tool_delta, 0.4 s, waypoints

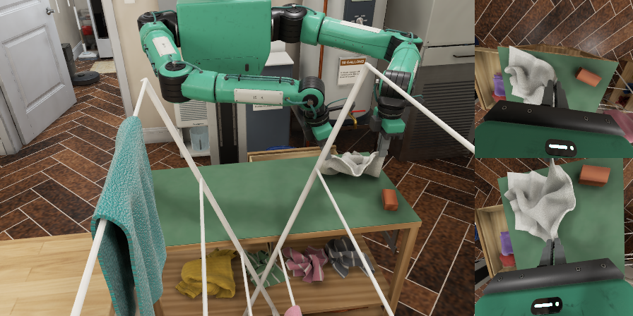R 239 585 952, 29 95 7, 13 4 -99, 4. L 399 580 951, 0 100 4, 4 4 -100, 5. Base. Camera 1531, -2 53 85, 100 4 0

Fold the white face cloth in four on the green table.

R460495444499493501501 L455494458499500499499 B500500500
